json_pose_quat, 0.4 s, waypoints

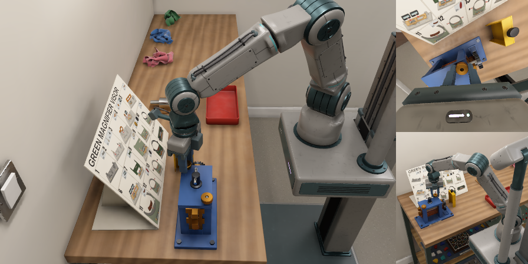R 502 275 1028, 0 0 -100, -34 -94 0, 28. Base. Camera 432 913 1684, 4 -76 -65, -100 -4 -2
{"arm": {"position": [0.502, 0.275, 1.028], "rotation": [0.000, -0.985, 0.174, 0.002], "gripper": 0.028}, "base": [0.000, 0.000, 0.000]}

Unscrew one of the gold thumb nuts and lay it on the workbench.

{"arm": {"position": [0.504, 0.275, 1.030], "rotation": [-0.002, -0.956, -0.294, -0.001], "gripper": 0.000}}
